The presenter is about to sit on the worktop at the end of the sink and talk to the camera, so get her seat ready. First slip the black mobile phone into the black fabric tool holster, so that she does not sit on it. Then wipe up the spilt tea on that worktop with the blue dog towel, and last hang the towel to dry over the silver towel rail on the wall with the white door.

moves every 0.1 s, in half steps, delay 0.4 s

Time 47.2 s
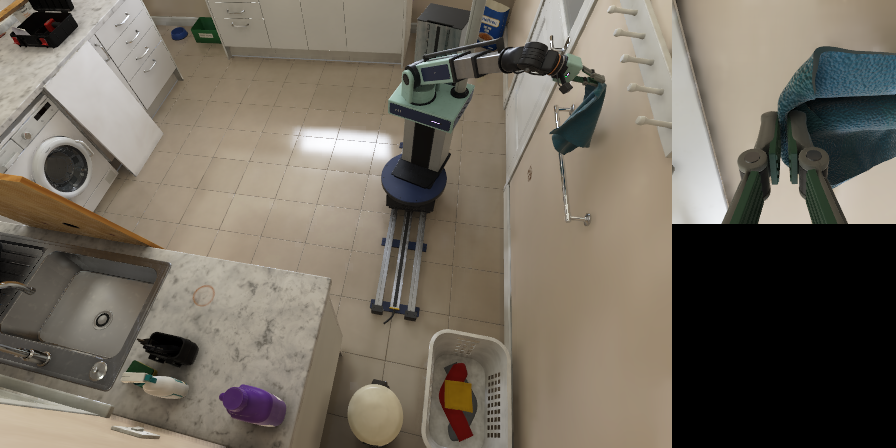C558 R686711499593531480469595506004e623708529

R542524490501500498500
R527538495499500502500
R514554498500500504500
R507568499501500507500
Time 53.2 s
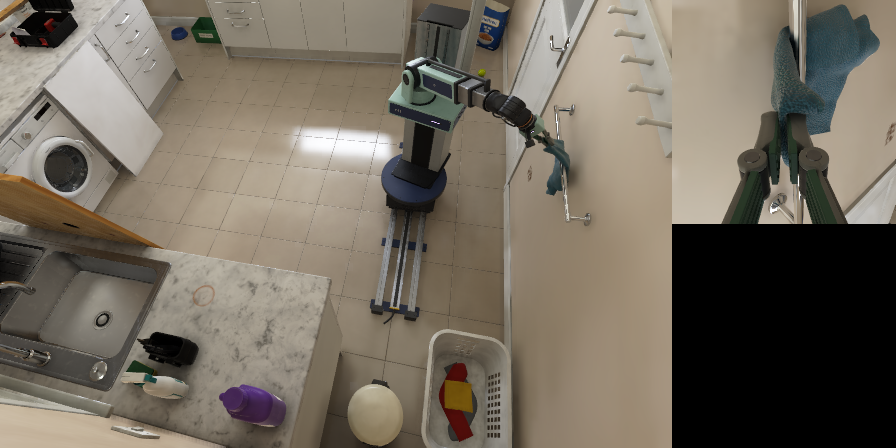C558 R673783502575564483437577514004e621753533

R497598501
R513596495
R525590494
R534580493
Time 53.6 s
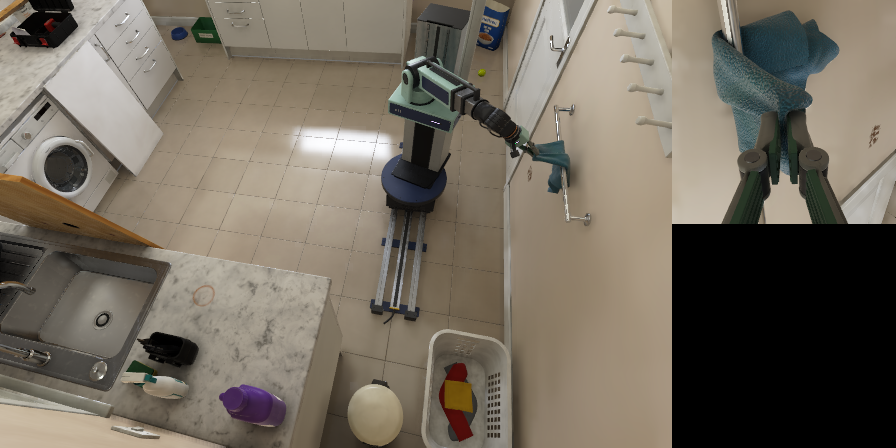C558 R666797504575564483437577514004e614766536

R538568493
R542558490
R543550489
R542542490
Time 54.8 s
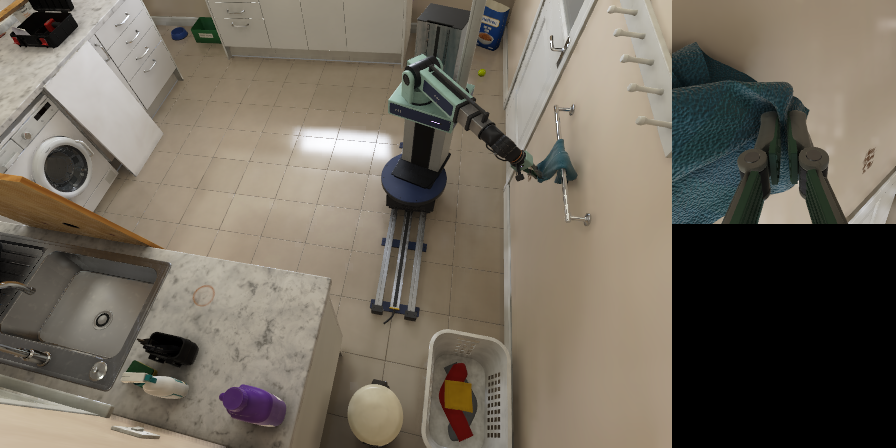C558 R680830500574565483437576514004e625792532

hold
R500500500500500500540
hold
hold
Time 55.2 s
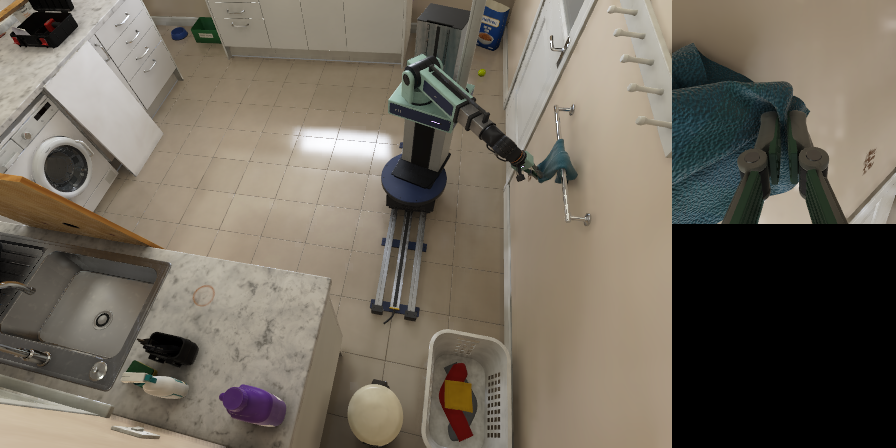C558 R680830500574565483437576514004e626793532

hold
hold
hold
hold
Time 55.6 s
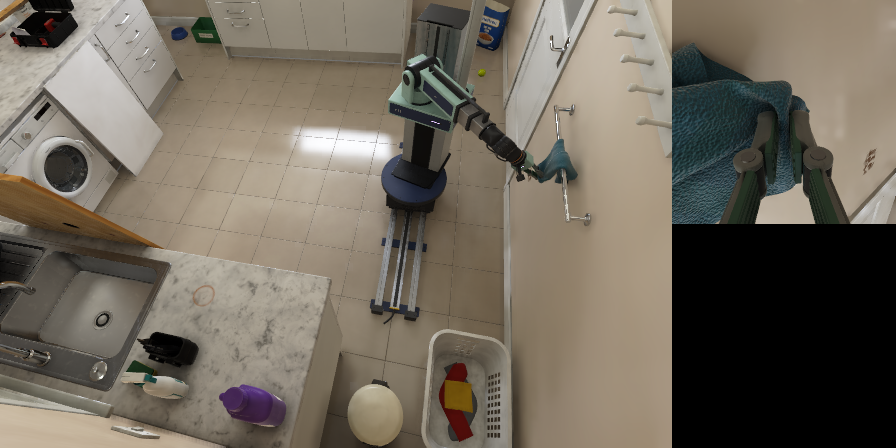C558 R680830500575564483437577514015e626793532

hold
R497500501
R493500501
R486500502
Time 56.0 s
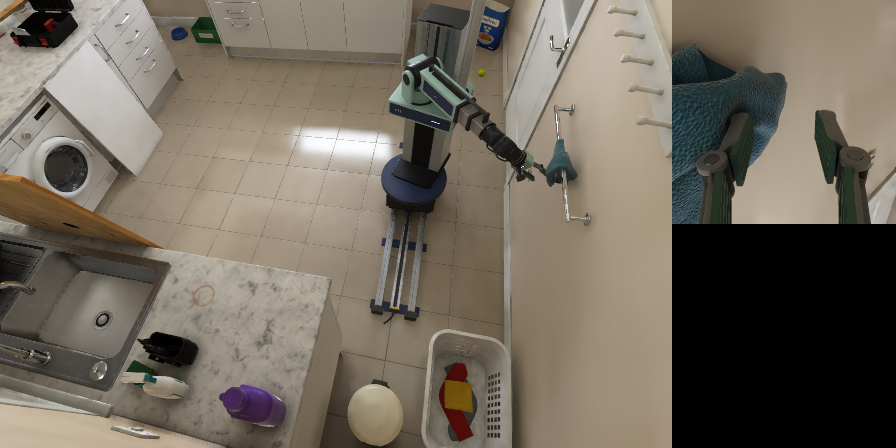C558 R680830500574565483437576514044e626793532

R473500505
R461500509500500500505
R445496510
R432492509500500500520
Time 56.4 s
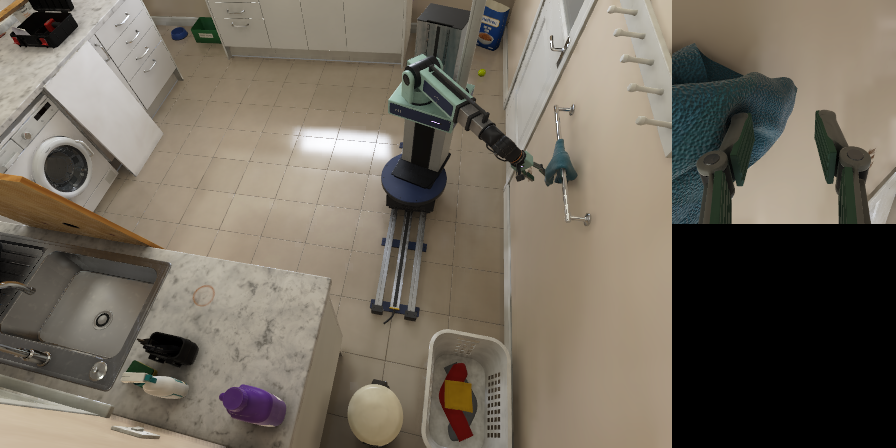C558 R680830500574565483437576514044e626793532

R420488507
R413484507500500500522
R412482506
R417480504
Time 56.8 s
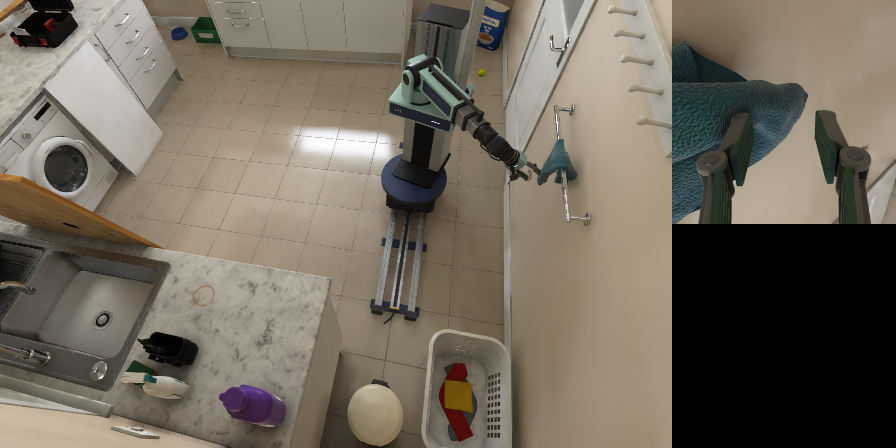C558 R672830502574565483437576514049e621793534

R433484503
R453488501
R476494500
hold
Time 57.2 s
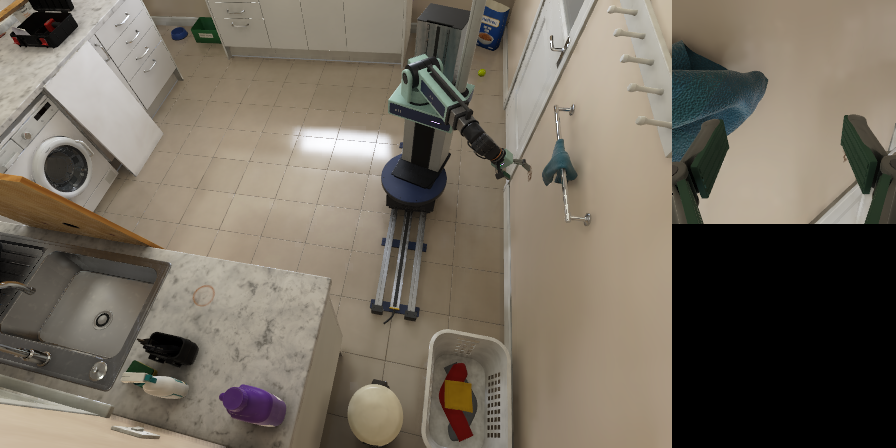C558 R660827503575564483437577514079e608791536

hold
hold
hold
hold
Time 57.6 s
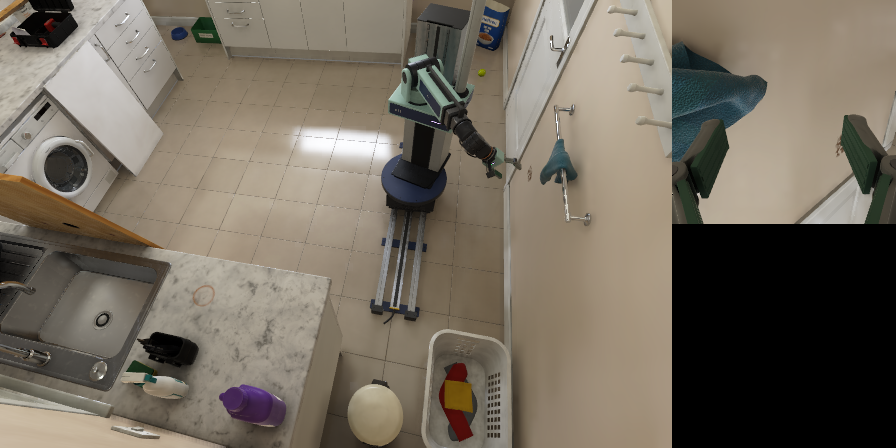C558 R650825503575564483437576514079e601789537

hold
hold
hold
hold
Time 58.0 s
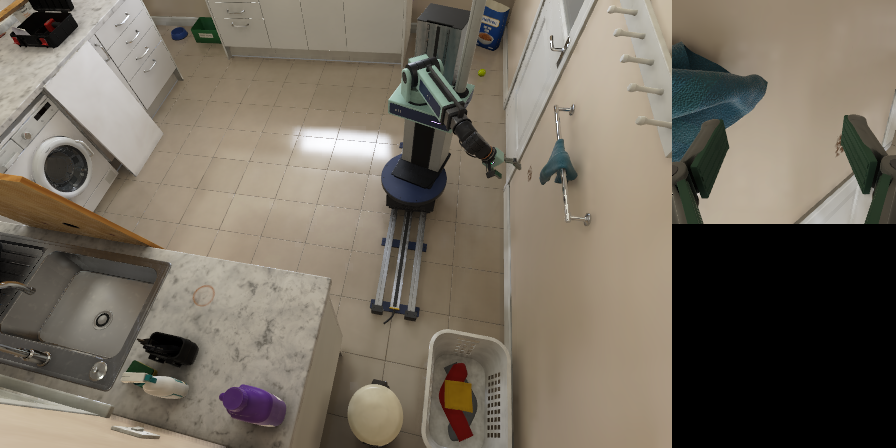C558 R650825503574565483437576514079e600789537

hold
hold
hold
hold
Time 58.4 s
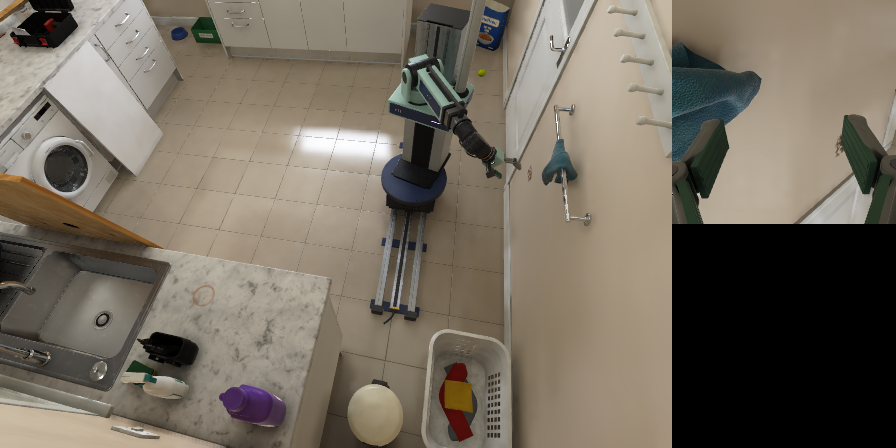C558 R650825503574565483437576514079e601789537

hold
hold
hold
hold
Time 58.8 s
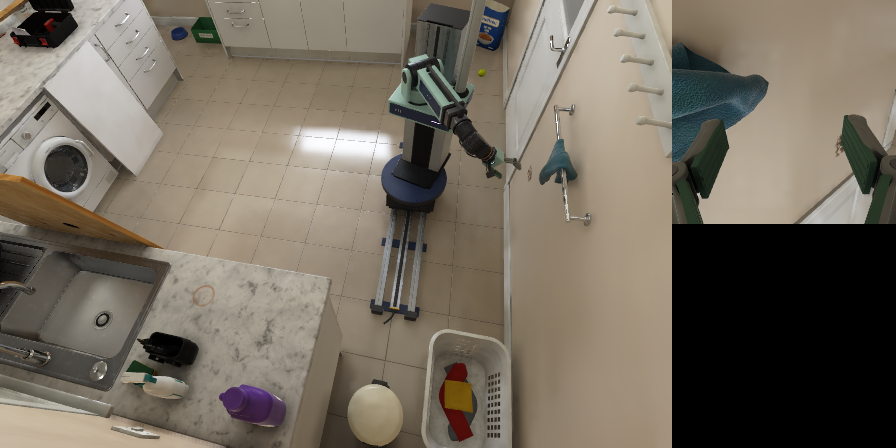C558 R650825503574565483437576514079e601789537

hold
hold
hold
hold
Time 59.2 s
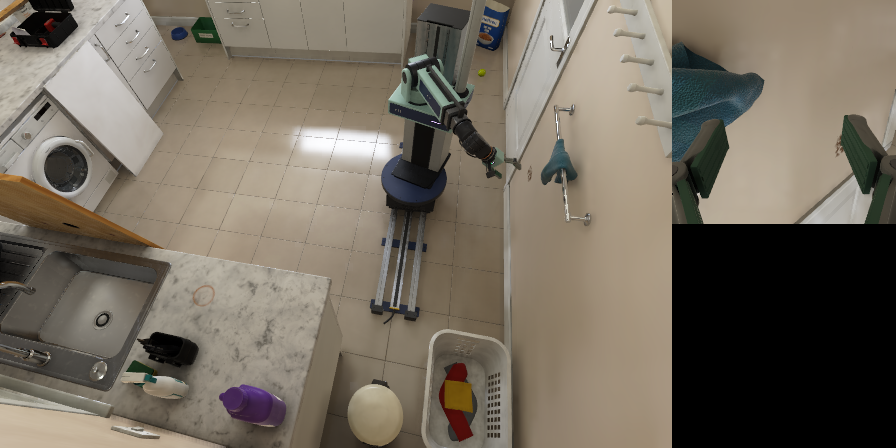C558 R650825503574565483437576514079e601789537

hold
hold
hold
hold
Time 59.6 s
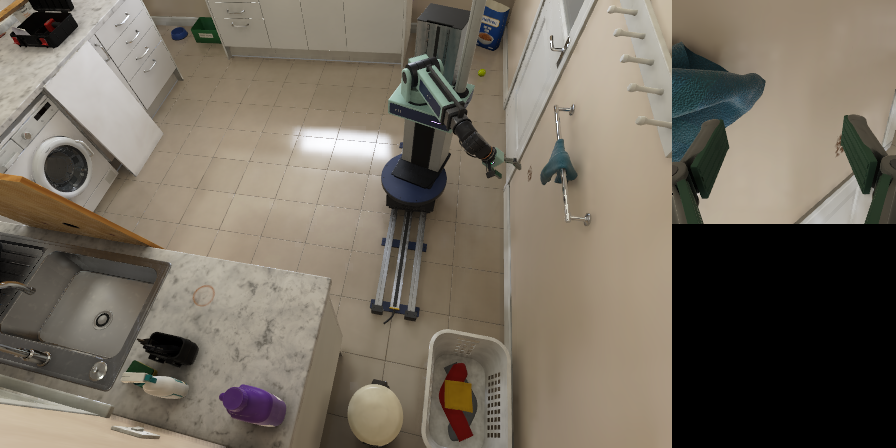C558 R650825503574565483437576514079e601789537

hold
hold
hold
hold
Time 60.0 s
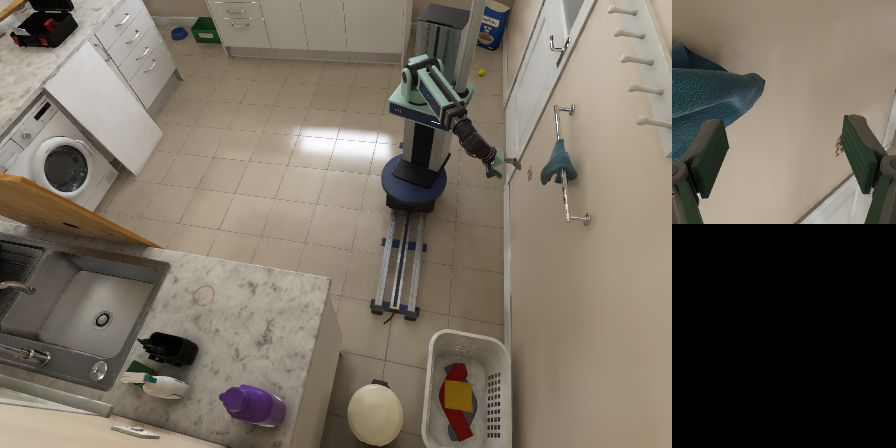C558 R650825503574565483437576514079e601789537

hold
hold
hold
hold
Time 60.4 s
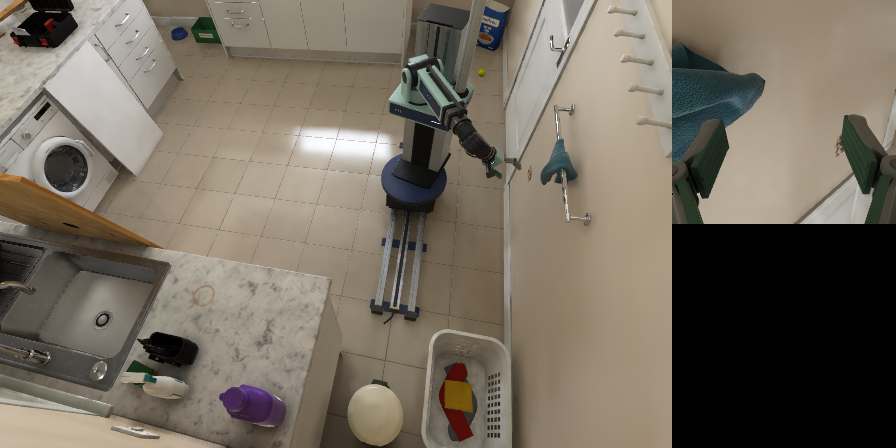C558 R650825503574565483437576514079e601789537

hold
hold
hold
hold
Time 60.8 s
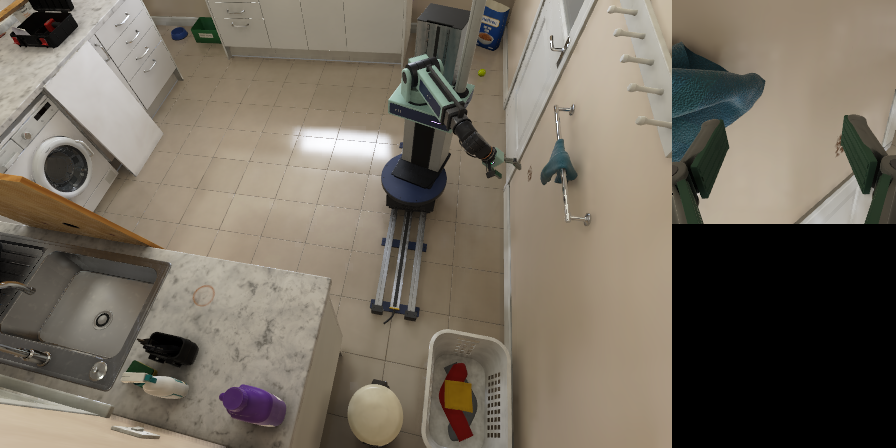C558 R650825503574565483437576514079e601789537

done
